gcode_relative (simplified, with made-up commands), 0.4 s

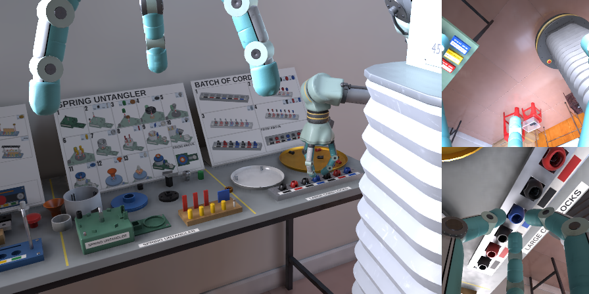R 120 -513 49, 0 -1 -100, -28 96 -1, 25, tips 0 -20 147, 17 11 146, -18 10 147. L 538 260 497, 0 0 -100, 0 -100 0, 142, tips 0 82 147, 71 -41 147, -71 -41 147. Base. Camera 536 581 553, -12 -93 -34, -99 15 -5

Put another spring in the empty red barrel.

T1 G91 G1 X41.8 Y-43.7 Z13.0 A0.4 B0.0 C4.2 S24.6
